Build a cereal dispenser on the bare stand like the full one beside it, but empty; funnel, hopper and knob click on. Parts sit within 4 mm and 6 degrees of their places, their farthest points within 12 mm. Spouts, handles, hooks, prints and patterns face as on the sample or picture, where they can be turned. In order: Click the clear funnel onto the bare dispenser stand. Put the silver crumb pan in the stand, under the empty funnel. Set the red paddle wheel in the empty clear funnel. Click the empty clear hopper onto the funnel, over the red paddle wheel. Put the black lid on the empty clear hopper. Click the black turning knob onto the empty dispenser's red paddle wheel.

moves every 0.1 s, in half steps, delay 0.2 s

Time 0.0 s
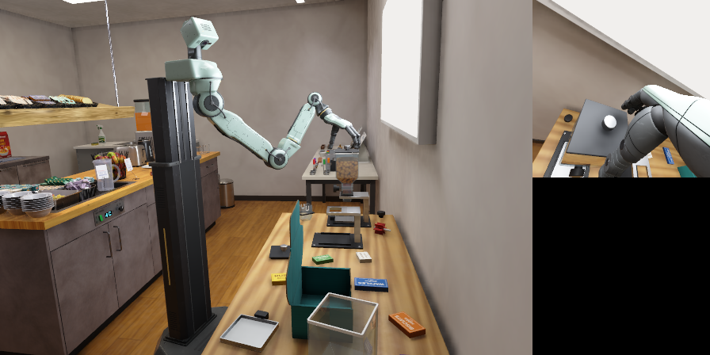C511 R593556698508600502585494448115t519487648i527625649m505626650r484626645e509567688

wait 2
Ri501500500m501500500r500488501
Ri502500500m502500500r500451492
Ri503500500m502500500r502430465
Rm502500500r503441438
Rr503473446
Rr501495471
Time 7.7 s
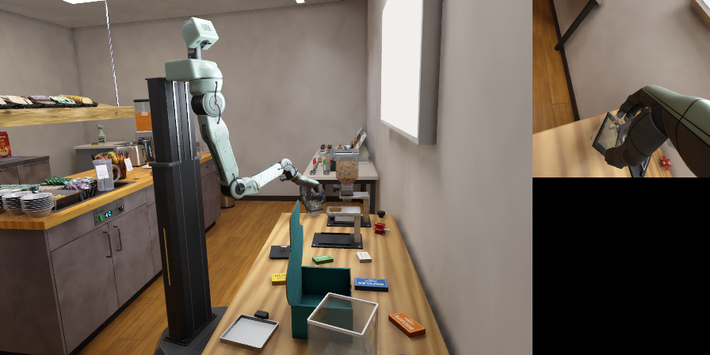C511 R560637734522594474591490540064t520512649i530594650m508596650r486549580e458598676

Rt500499500i500501500m500495500
Rt500511500i500495500m500496499r500500499
Rt502535494i498484497m500487496r500500497
Rt504554484i498475494m499477492r500500496
Rt505557481i497472493m499473491
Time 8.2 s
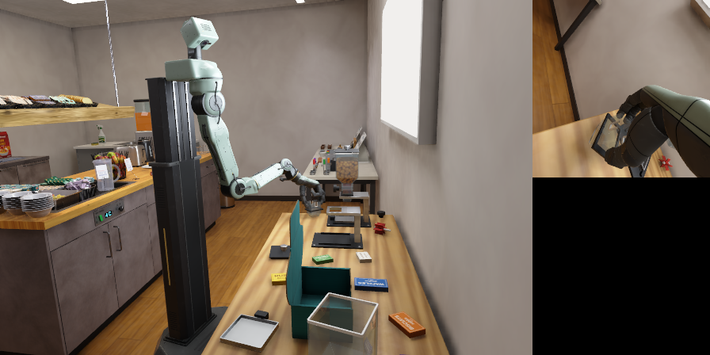C511 R560637734522594474591490540062t520512649i531593650m508592650r486549580e458598676

Rt506558480i497469492m499470490r500500497
Rr500500497
Rr500500497
R500498500t505558479r500501497
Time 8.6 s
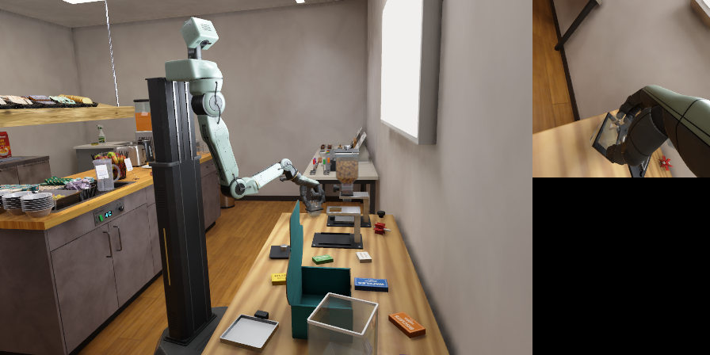C511 R560637734522594474591490540057t520516649i530592650m508593650r487549575e458598676

R500488500
R499474498r500501497
R491458484500498500500
R482446466r500501497
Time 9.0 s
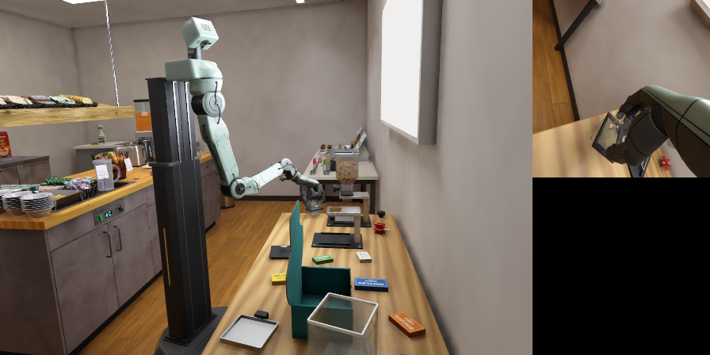C511 R560636734522594474591490540057t520516649i530592650m508592650r486550571e458598677

R475440443501496502500
R474440424501494502500
R475442422501494502500
R479448431498496501500
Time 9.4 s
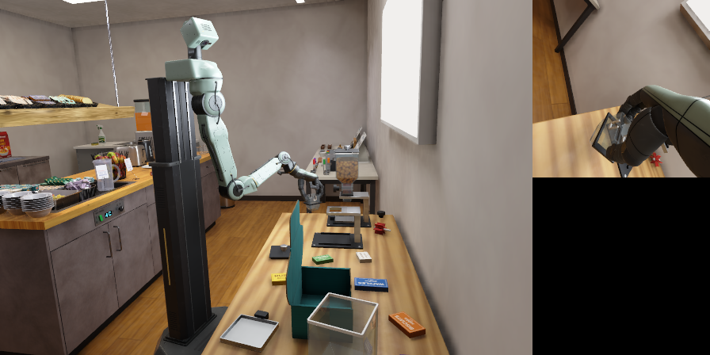C511 R556623725522594475590490542057t520516649i530592650m508592650r486551568e454600671

R485462452498496501500
R491478471
R496490484
hold
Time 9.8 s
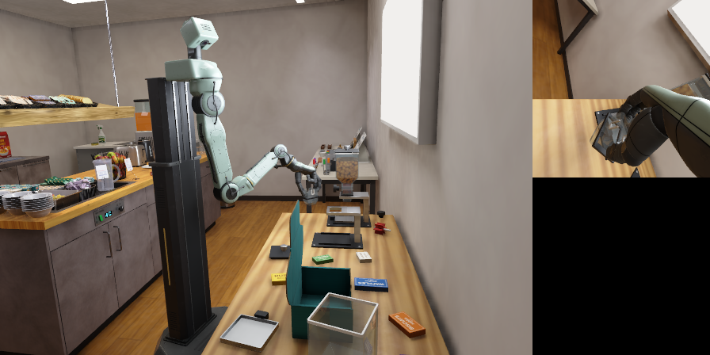C511 R552614712523594476588490546057t520516649i530592650m508592650r486551568e450601666

hold
R500500500498500501500
hold
R500498500
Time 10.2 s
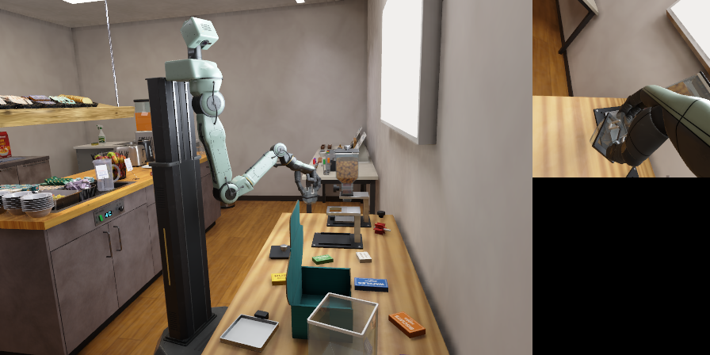C511 R552613711523594476588490546057t520516649i530592650m508592650r486551568e450601666

R500488500e500490500
R500472500e500474500
R500458500e501462502
R500452500e503458501
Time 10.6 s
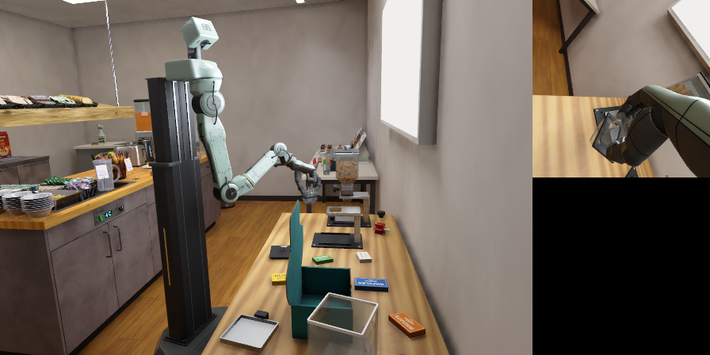C511 R552612711523594475588491546057t520516649i530592650m508592650r486551568e450600666

R500452500e503458501
R500458500e500458500
R500472500e494462496
hold
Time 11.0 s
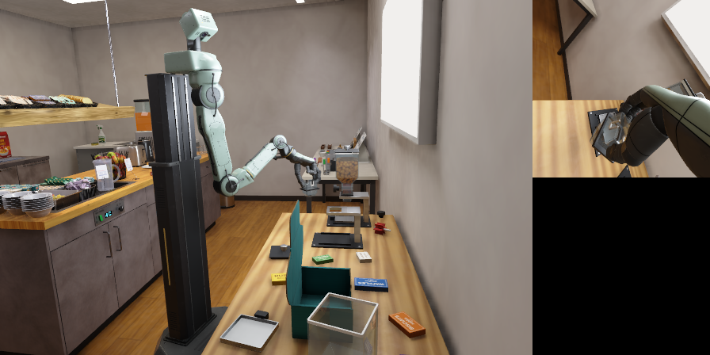C511 R552602711523594475588491546057t520516649i530592650m508592650r486551568e451591667

hold
hold
hold
hold
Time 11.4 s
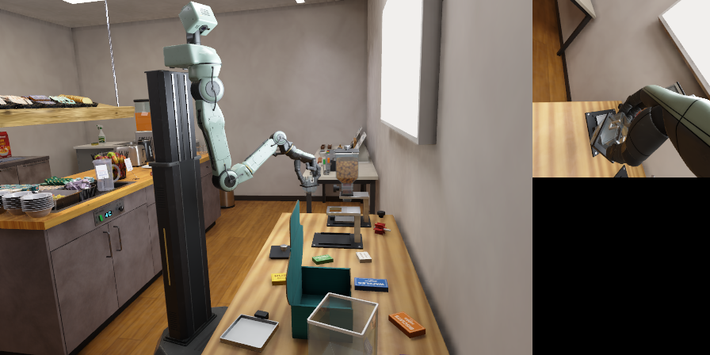C511 R552598711523594475588491546057t520516649i530592650m508592650r486551568e450586666

R500496489500496500500
R503494475500492500500
R506492450500484500500
R508490430500476500500
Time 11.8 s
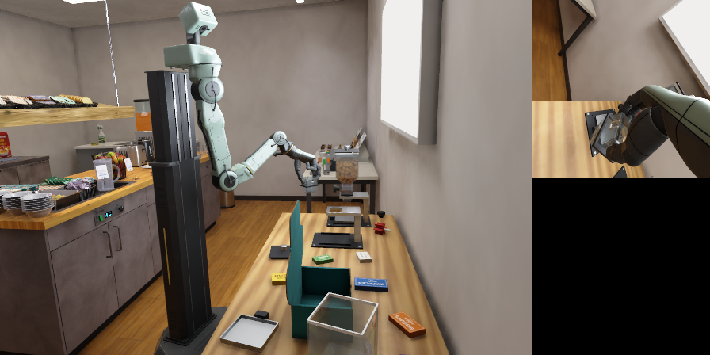C511 R552598709523594476587491548057t520516649i530592650m508592650r486551568e450586665

R513486419500472500500
R514482417500472500500
R516482416500472500500
R516486416500472500500
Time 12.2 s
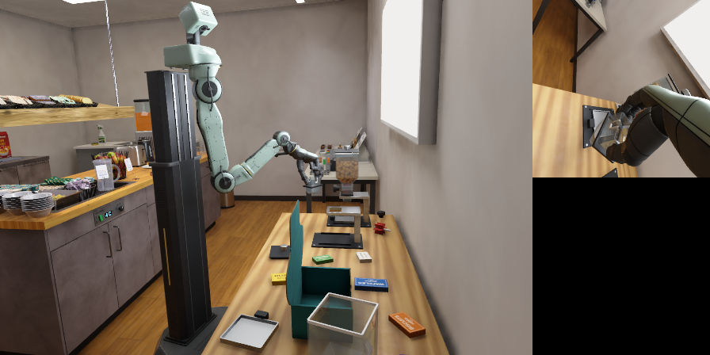C511 R555595692528594481575490565057t520516649i530592650m508592650r486551568e448587661

R519486414500472500500
R520486412498472501500
R523484409498470501500
R526482403499470503500
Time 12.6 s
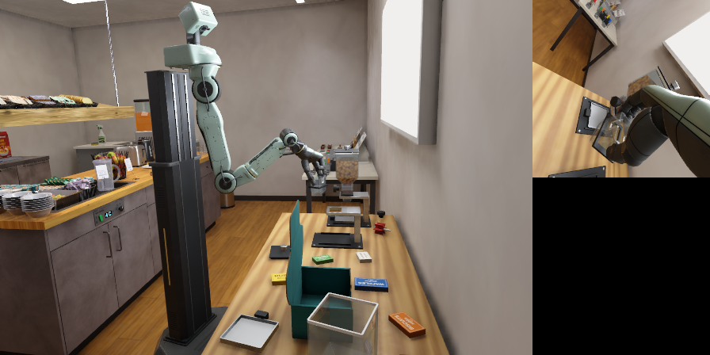C511 R559592676531594488562490578057t520516649i530592650m508592650r486551568e452586659

R529480400499468503500
R530490397498466501500
R530504397498468501500
R525518412500474500500
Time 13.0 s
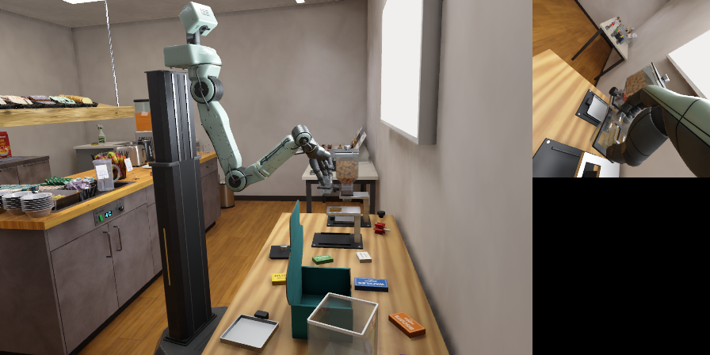C511 R565588655533594495540490591057t520516649i530592650m508592650r486551568e467583651

R519528434500480500500
R511532463498488501500
R504530488
R500518500498500501500
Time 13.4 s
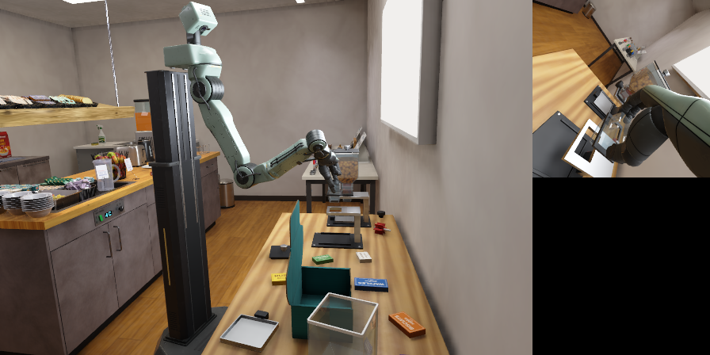C511 R570594637533594502522490597057t520516649i530592650m508592650r486551568e478577639

R499506503
hold
R500500500
hold
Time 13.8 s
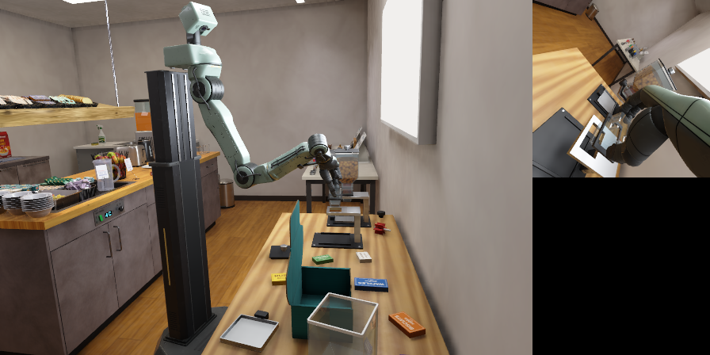C511 R570596637533594502522491597057t520516649i530592650m508592650r486551568e478577639

hold
R500510500
R500522500497500499500
R501528502
R501530502
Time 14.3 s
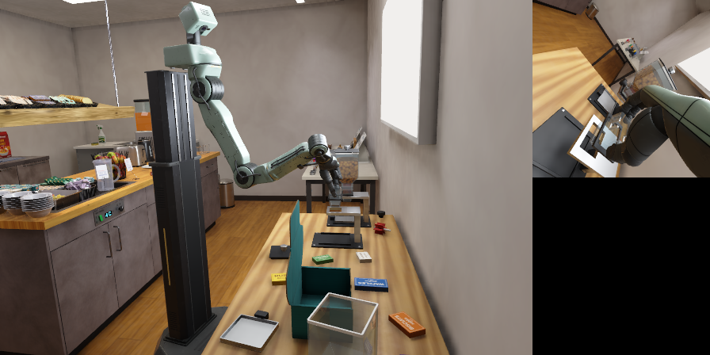C511 R570598637533594501522491597057t520516649i530592650m508592650r486551568e477578640

R500532500
R500530500
R500528500
R500522500
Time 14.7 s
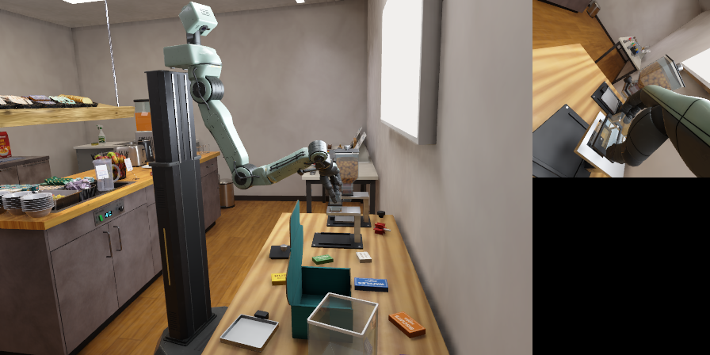C511 R570604637534594501522492597057t520516649i530592650m508592650r486551568e476578641

R500512500
R500504500
hold
hold
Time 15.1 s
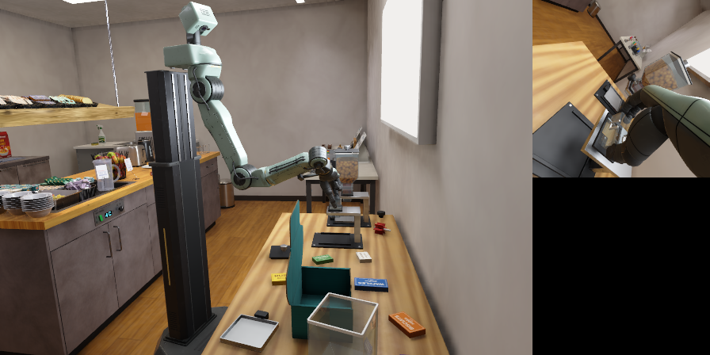C511 R570609637533594501522492597057t520516649i530592650m508592650r486551568e474579641

R500504500
R500510500
R500518500
R500530500
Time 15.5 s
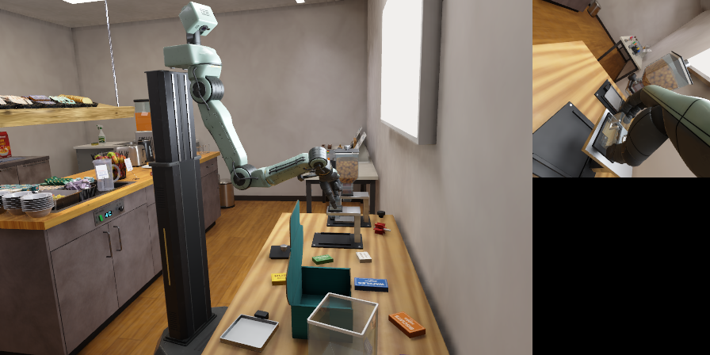C511 R570609637534594501522492597057t520516649i530592650m508592650r486551568e474579641

R500538500
R502544499
R502546499500498504500
R504548498
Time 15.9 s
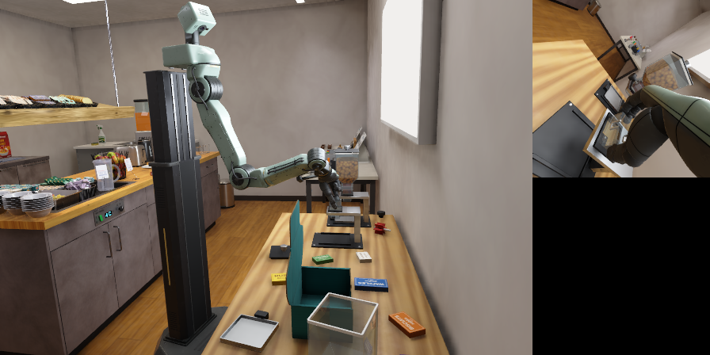C511 R570610637535593501522491597057t518516649i530592650m508593650r486551568e474579642

R504548498
R504546498
R504534498
R504518498
R504504498
R502494499
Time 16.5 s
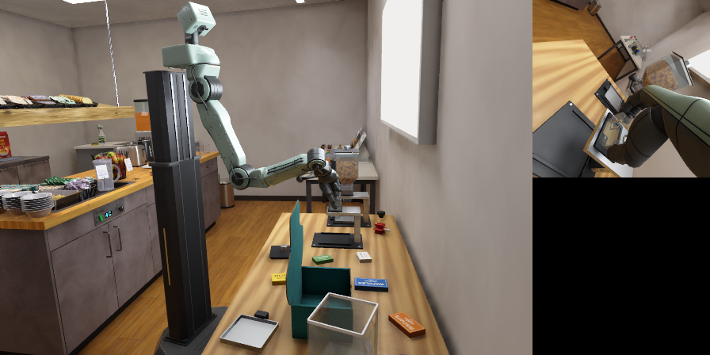C511 R570610637535594500522491597057t518516648i530592650m508592650r486551568e474579641

R502492499
hold
hold
R500498500t502531494i499484497m499485496
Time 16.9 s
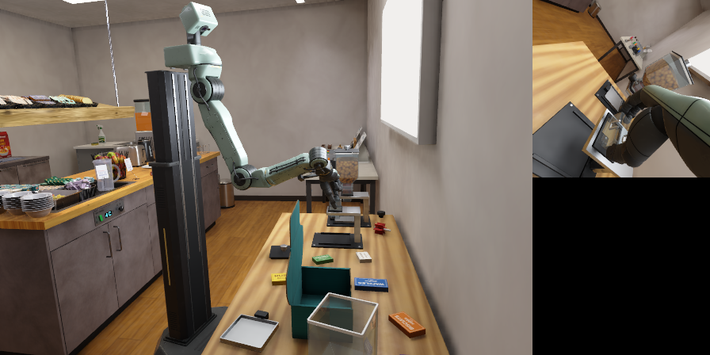C511 R570610637533594501521492597057t520516649i530591650m509592650r486551568e475579641

R500500500t499500500i500499500m500499500
Rt500499500i500501500m500501500
R499502498
Rt500501500i500501500
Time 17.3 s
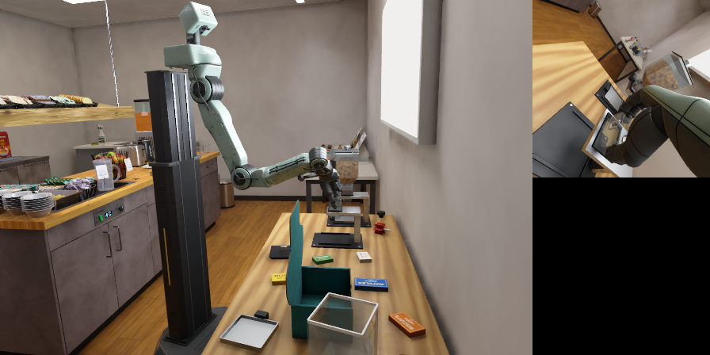C511 R570610637533594501521492597060t520513649i531592650m508593650r486551568e475579641

Rt500500499m500501500
Rt500497499i499504500m500504500r500500501
R500500500t499494500i499509500m500508500r500498505
R500490500i500512500m500511500r500499506
R500476500t500495501i500511500m500510500r500499507
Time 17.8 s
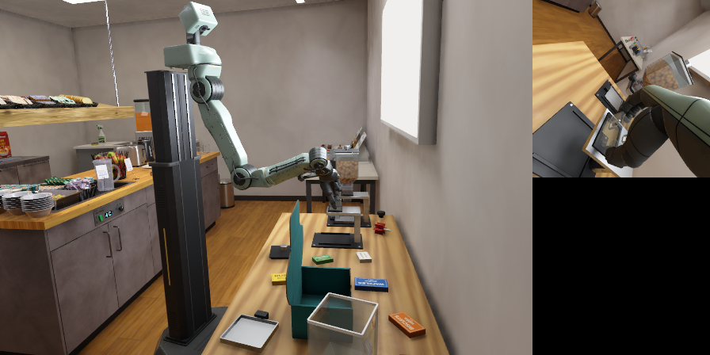C511 R570610637533594501521492597064t520512648i531595650m509596650r486551568e474579641

R500458500t500497500r500499507
R500448500i500502500m500502500
R500454500i500499500m500499500
R500470500t500501500i500498500r500500501
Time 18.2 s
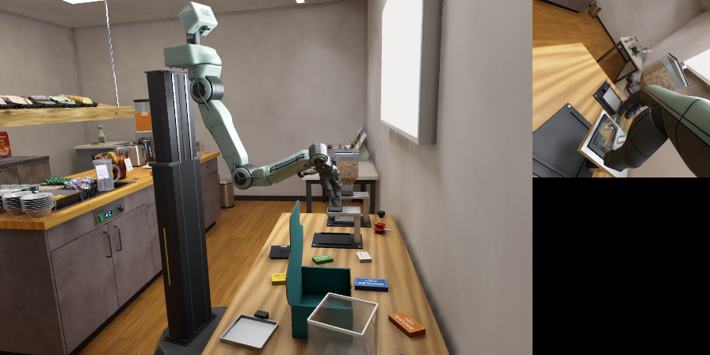C511 R570604637533594501521492597084t520505649i530608650m509608650r487549577e476578641

R501486502
R501496502
hold
hold
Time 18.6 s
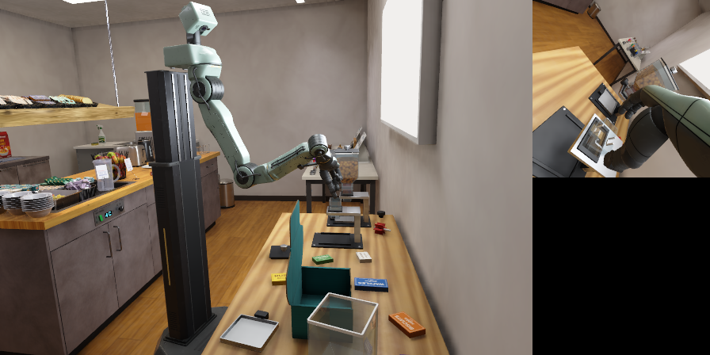C511 R570597637533594501521492597082t519506649i530607650m509607650r487548579e478577640

Rt500499500i500501500m499499500
Rt500495501i498505501m498485496
Rt500489500i494512500m498460478
Rt500485499i492515498m499452456
Rt500487498i492511497m501464452
Rm501486468
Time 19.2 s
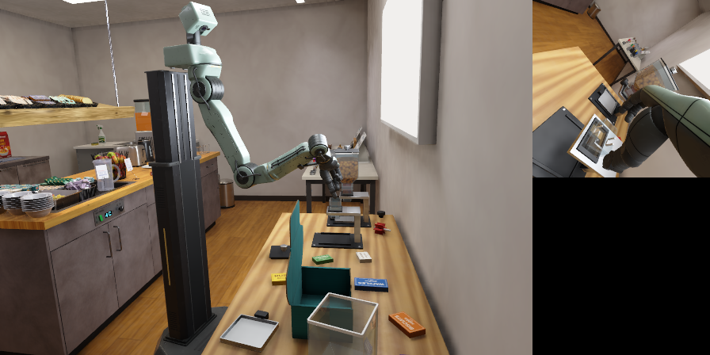C511 R570597637533594501521492597081t519500649i528614651m507587643r487548579e478577640

Rm501496486
Ri499501500m501499493
Rm500500495
hold
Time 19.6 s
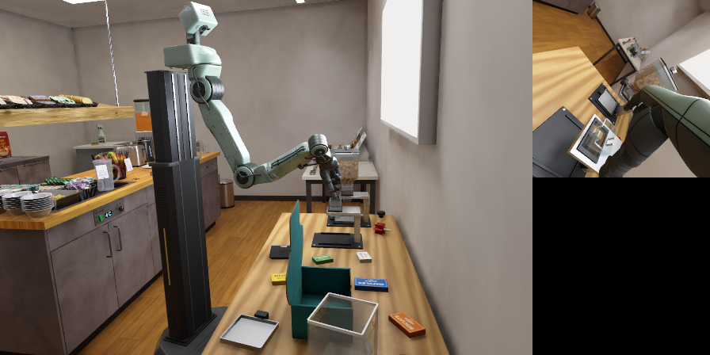C511 R570597637533594501521492597082t519488647i520625648m508552594r487548579e478577640

hold
hold
R494498490500504500500t500509502i500490502
R483494479500508500500t500512502i500486502
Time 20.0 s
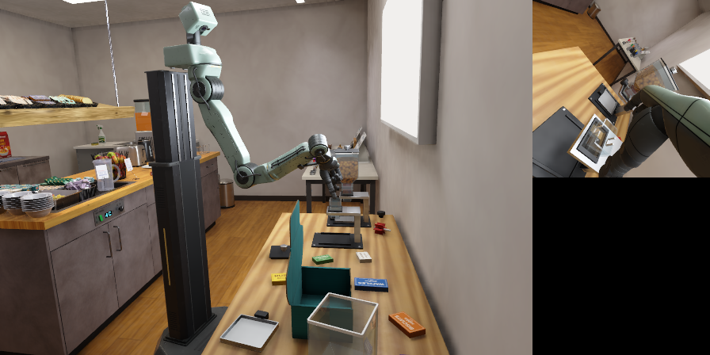C511 R570597637533594501521492597082t519487647i519625648m507552590r487548579e478577640

R466488460501516497500t500514501i500486501
R453484442501522497500t500511500i500489500
R443484428502526499500t500509500i500490500
R435490420502530499500t500509500i500494500
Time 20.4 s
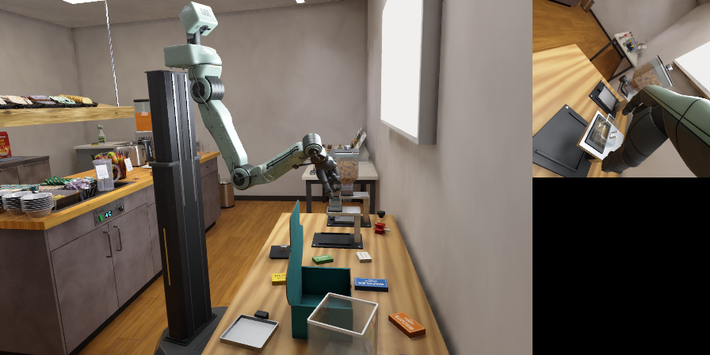C511 R564595629535594497532491594058t519503649i519608650m507552590r487548579e472579639

R432500417502532499500t500505500i500494500
R430508418502532499500t500503500i500496500
R431518420501530497500t500503500
R431526420499530498500t500499500
